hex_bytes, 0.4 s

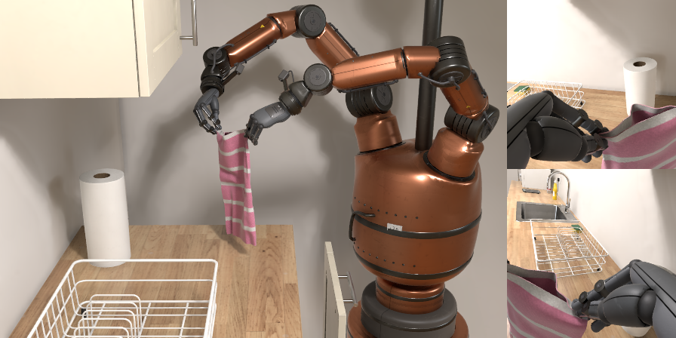R -100 457 1645, 40 79 -46, -72 -3 -69, 0, tips 12 40 104, 20 40 105, 3 42 106, -11 38 102. L -13 453 1554, -44 80 41, 72 4 69, 0, tips 12 -38 104, 20 -45 106, 3 -35 103, -11 -39 102. Camera 1694, 0 33 94, 100 1 0

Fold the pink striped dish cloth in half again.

7375CE90B7B18077C2FFF800800800800800800800800800800800800740A2C913859800844FFF800800800800800800800800800800800800
